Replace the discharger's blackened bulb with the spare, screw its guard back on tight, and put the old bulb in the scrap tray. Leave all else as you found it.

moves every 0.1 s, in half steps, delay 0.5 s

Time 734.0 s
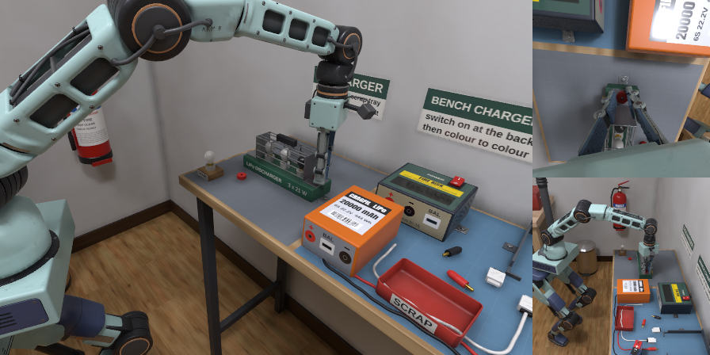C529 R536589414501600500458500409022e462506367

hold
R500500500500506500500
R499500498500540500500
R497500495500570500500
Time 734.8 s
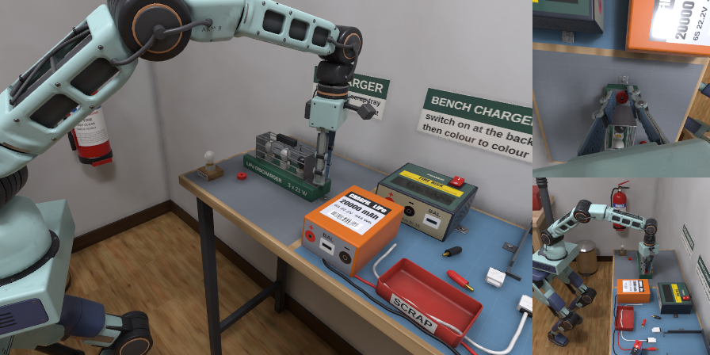C529 R536589413500600500452500412027e462506367

R476500529
R501500519
R526500494
R535500474
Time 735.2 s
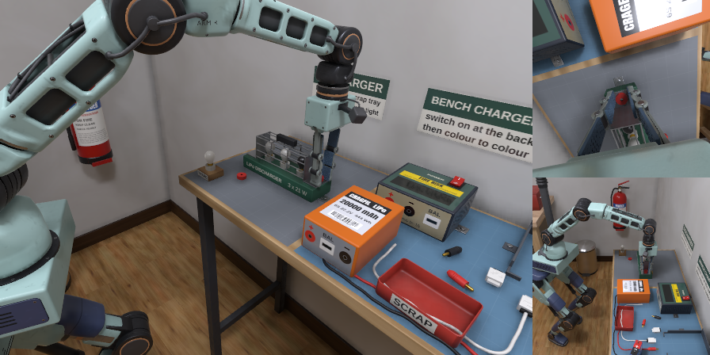C529 R536589412501600500428501431028e460504367

R522500470
R499500481
R474500506
R464498528
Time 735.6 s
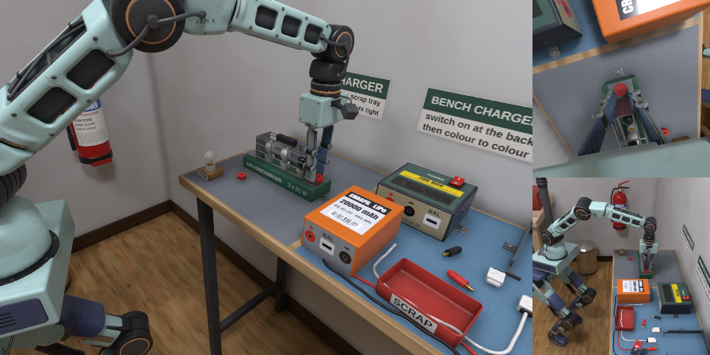C529 R533588416500600499428500431028e460504369

R476498529
R503500519
R526500494
R535500474
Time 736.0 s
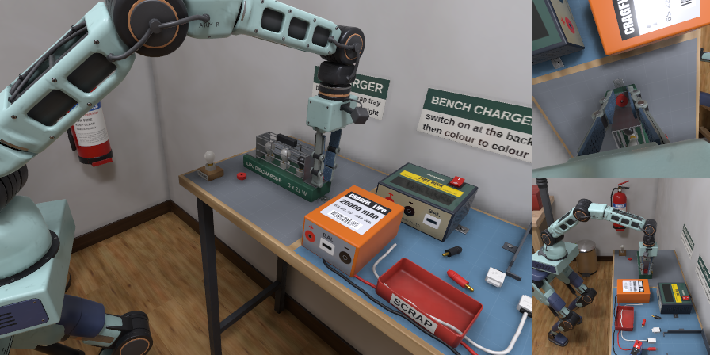C529 R536589412501600500428501431028e461505367

R522500470
R499500481
R474498506
R465498526
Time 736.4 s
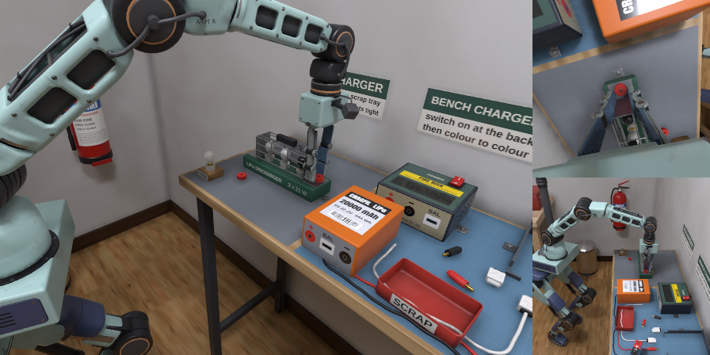C529 R533588416500600499428499431028e460504370

R476500529
R501500519
R526500494
R535500474
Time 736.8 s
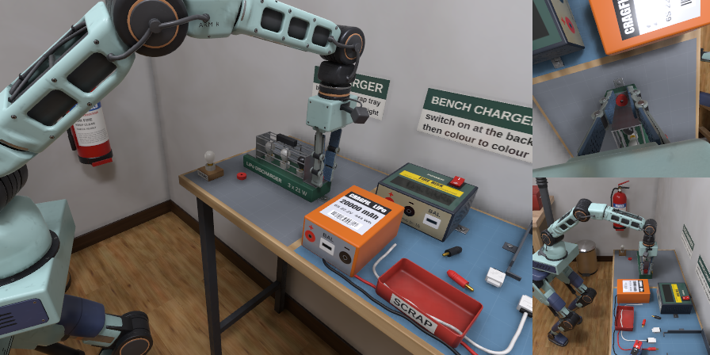C529 R536588411500600500428500431028e461505367

R522500470
R499500481
R474498506
R465498526
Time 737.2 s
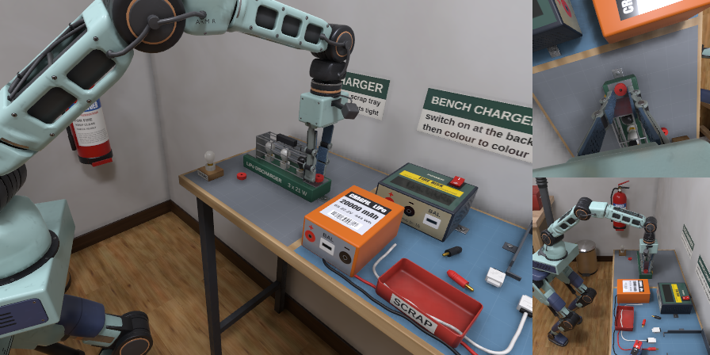C529 R533588416500600499428499431028e460504370

R476500529
R501500519
R526500494
R535500474
